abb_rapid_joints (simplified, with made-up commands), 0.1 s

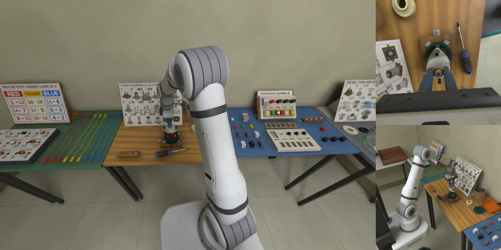R joints -13 28 101 0 51 113, 577 118 155, 0 0 -100, -99 17 0, 22. Torso joints 477. Base. Camera 3 133 710, 69 -15 -71, -21 -98 0
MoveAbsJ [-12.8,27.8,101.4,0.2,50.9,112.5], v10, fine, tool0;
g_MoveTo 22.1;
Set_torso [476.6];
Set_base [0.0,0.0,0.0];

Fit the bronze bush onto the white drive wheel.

MoveAbsJ [-12.8,28.3,101.6,0.2,50.2,112.5], v30, fine, tool0;
g_MoveTo 0.0;
